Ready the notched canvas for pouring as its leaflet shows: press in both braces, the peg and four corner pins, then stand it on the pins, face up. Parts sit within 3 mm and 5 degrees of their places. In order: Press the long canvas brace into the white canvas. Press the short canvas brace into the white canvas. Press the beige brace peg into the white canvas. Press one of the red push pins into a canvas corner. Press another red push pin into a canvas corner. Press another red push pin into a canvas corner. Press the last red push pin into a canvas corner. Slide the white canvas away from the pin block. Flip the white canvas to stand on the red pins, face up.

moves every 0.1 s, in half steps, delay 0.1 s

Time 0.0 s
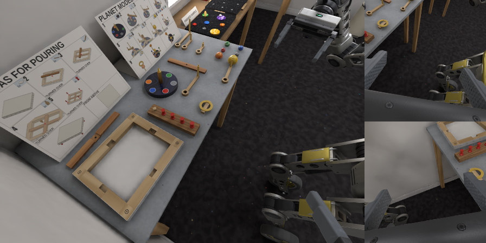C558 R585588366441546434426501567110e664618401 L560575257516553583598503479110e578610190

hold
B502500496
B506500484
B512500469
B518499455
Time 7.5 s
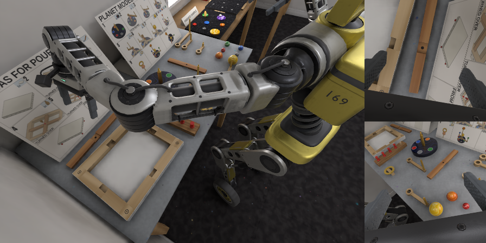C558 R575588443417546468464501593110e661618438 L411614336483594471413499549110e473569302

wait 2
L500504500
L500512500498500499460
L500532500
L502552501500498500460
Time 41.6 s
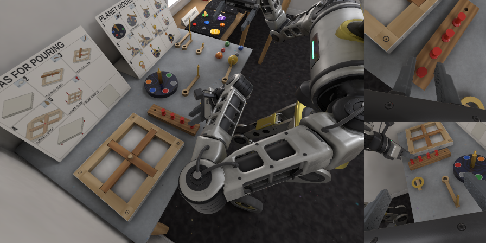C558 R540588412444546431423501564110e617618450 L502635337440580506509500600029e505590268

L500524500e500500500
L500530500e497492505
L498532499e499498502
L500526500
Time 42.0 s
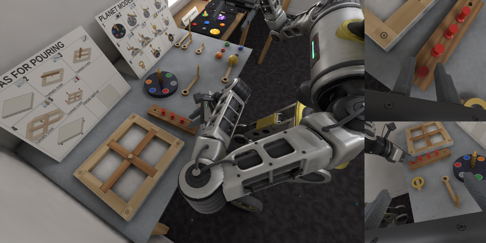C558 R540588412444546431423501564110e617618450 L502640337440580506509500600029e505590269

L500516500
hold
hold
L500500500500500500471
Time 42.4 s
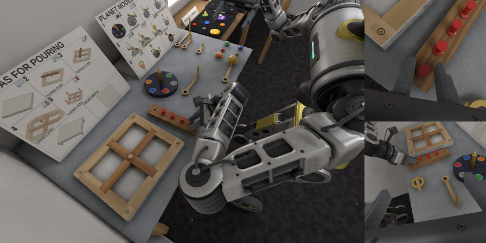C558 R540588412444546431423501564110e617618450 L502643337440580506509500600029e505591269

hold
hold
hold
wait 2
L500490500
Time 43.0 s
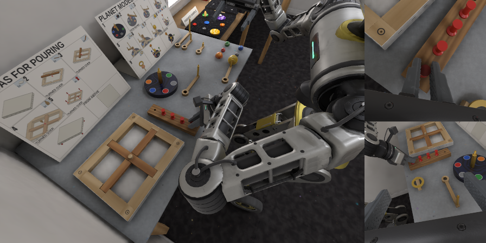C558 R540588412444546431423501564110e617618450 L502643337440580506509500600014e505591269

L500478500
L499460497
L498450495500498500500
L492458482500492500500
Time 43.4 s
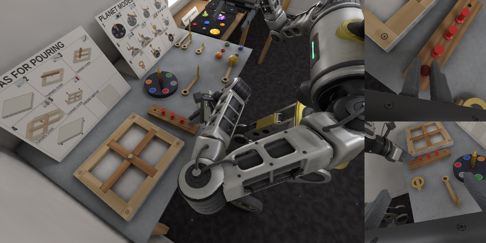C558 R540588412444546431423501564110e617618450 L502637337440580506509500600014e505589268

L483474464500484500500
L473490444500476500500
L470504434500472500500
L473518437497474501500e517494457
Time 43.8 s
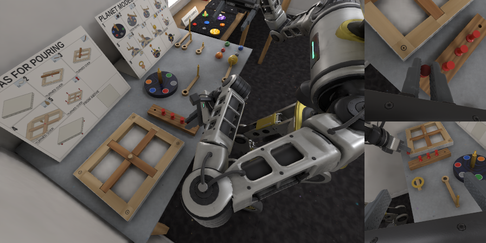C558 R540588412444546431423501564110e617618450 L498632328440580498495499600014e506586262

L477522451497480501500
L486520472500488500500
L494518485500494500500
hold
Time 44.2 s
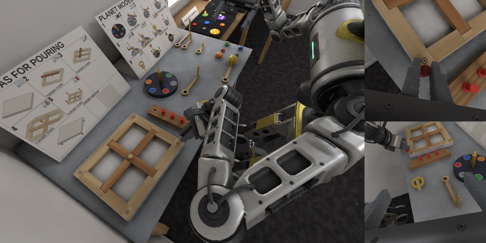C558 R540588412444546431423501564110e617618450 L494637319441580490483500599014e510585255

hold
hold
L490502501
L479502500
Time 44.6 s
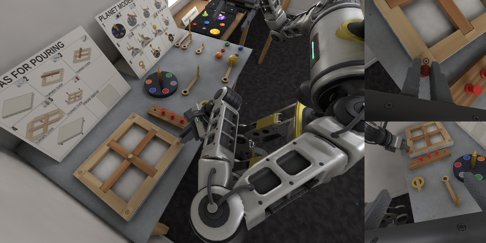C558 R540588412444546431423501564110e617618450 L494638318441580489482500598014e510586254

L475504500
L478504499
L487506499
L494506499
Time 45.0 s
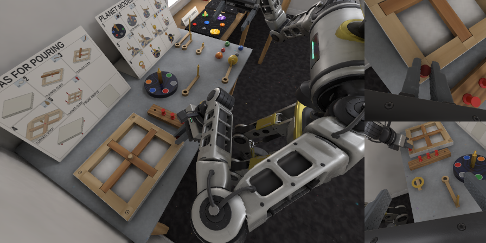C558 R540588412444546431423501564110e617618450 L489638318441580489482500598014e510585254

L498510499
L500514500
L499516502
L499518502
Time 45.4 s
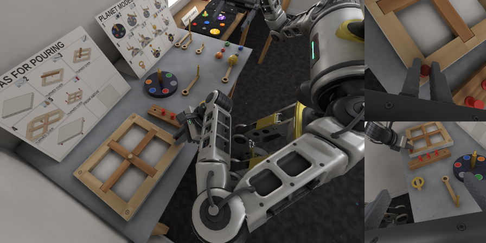C558 R540588412444546431423501564110e617618450 L488641318441580489482500598014e510586254

L502520501
L502524501
L502528501
L502530501
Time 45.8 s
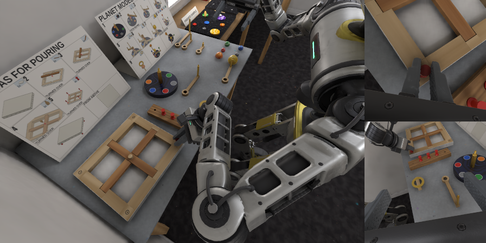C558 R540588412444546431423501564110e617618450 L488643318439579489482500598015e510588254

L503526499
L503524499
L501514498
L501504498
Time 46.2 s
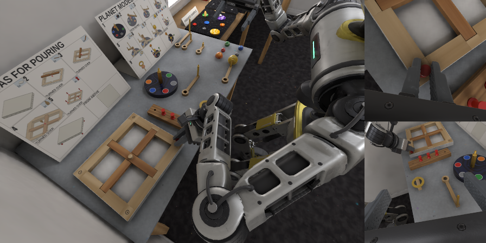C558 R540588412443546431423501564110e617618450 L488643319439578489482500598015e511588254

L501496498
L501488498
L500486500
hold
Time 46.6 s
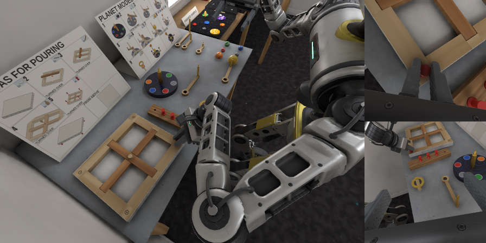C558 R540588412444546431423501564110e617618450 L488642318441580489482500598014e511588254

hold
hold
L500504500
L500510500500500500514
hold
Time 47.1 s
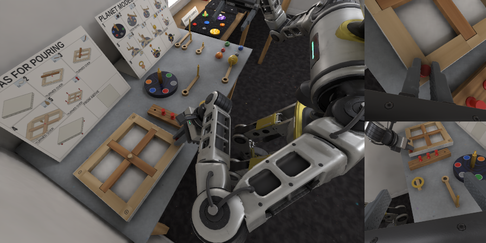C558 R540588412444546431423501564110e617618450 L488642318441580489482500598014e511587254

hold
hold
hold
L500490500
L501476503
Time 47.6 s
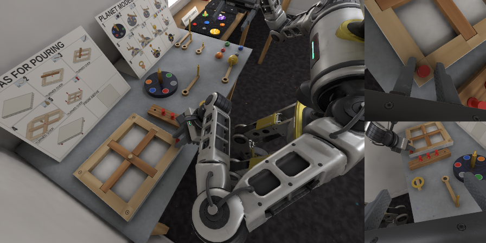C558 R540588412444546431423501564110e617618450 L488643318441580489482500598028e511588254

L503462511502504501500e494482506
L505456528501510503500e487478516
L509464555500518504500
L514480578500526504500
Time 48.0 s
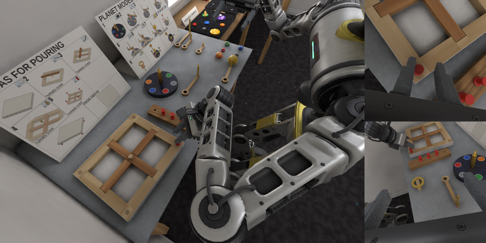C558 R540588412444546431423501564110e617618450 L489635321440579492486500599028e509584255

L516496587500528504500
L515506581499526506500
L512510557500518504500
L506512531501510503500
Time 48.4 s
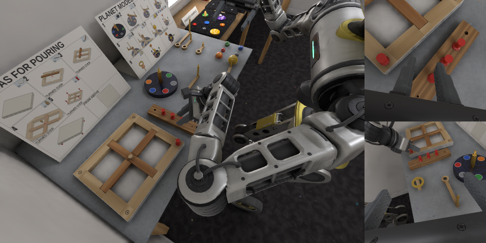C558 R540588412444546431423501564110e617618450 L492634339436577503505500600028e504586268

L503508511
hold
L500500500
hold
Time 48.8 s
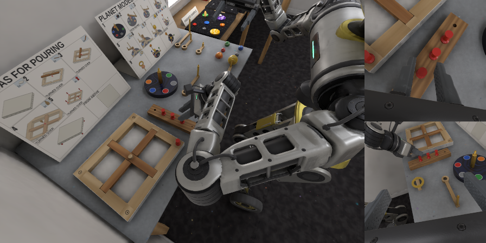C558 R540588412444546431423501564110e617618450 L493635343436576506509500600028e504587272

hold
L500510500
L498522499e500502500
L498532499
L499532502
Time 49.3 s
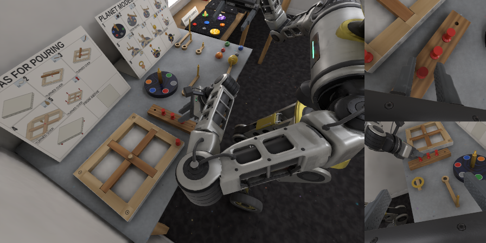C558 R540588412444546431423501564110e617618450 L493638342435576506509500600028e504588272

L502526501
L500516500
L500506500
hold
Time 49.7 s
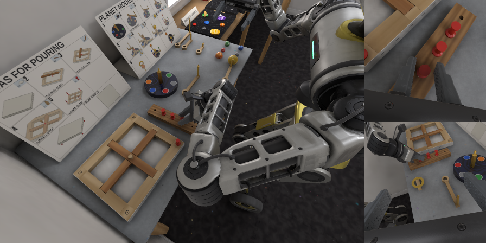C558 R540588412444546431423501564110e617618450 L493643343435576506509500600028e504590272

L500500500500500500471
L500500500
hold
hold
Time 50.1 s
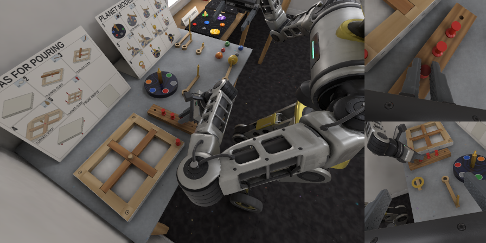C558 R540588412444546431423501564110e617618450 L493643343435576506509500600014e504590272

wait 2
L500490500
L500478500
L497458501
L493446501500500500500
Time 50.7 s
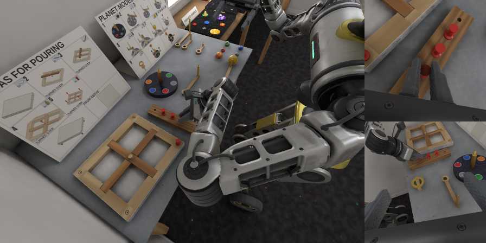C558 R540588412444546431423501564110e617618450 L493640343436576506509500600014e504589272

L474452502
L451464505500502500500
L429480509500504500500
L415494510500506500500e501482487
